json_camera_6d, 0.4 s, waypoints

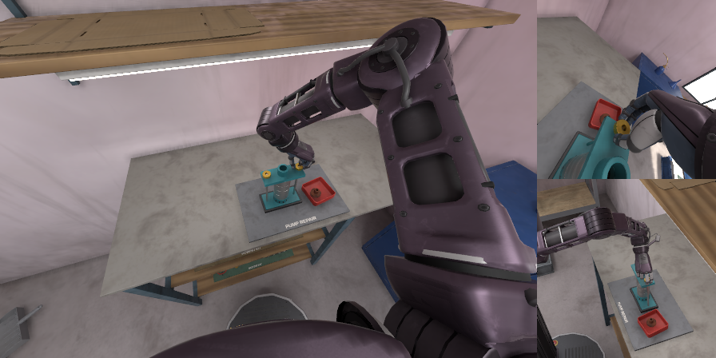R 101 -44 590, 0 62 79, 99 -10 8, 20, tips 13 22 104, 21 54 106, 6 55 105, -8 35 47, -18 35 43. Base. Head -7 52. Camera 1525, 0 -62 -78
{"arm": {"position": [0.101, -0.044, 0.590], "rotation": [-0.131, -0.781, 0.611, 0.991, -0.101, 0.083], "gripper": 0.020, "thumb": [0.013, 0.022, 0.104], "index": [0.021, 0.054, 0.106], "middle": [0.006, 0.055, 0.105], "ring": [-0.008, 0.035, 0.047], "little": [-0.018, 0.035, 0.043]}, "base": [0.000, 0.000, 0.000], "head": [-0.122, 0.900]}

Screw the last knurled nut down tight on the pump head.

{"arm": {"position": [0.101, -0.045, 0.590], "rotation": [-0.135, -0.778, 0.614, 0.991, -0.103, 0.087], "gripper": 0.018, "thumb": [0.013, 0.022, 0.104], "index": [0.021, 0.055, 0.106], "middle": [0.005, 0.056, 0.105], "ring": [-0.008, 0.035, 0.047], "little": [-0.018, 0.035, 0.043]}, "base": [0.000, 0.000, 0.000], "head": [-0.122, 0.901]}
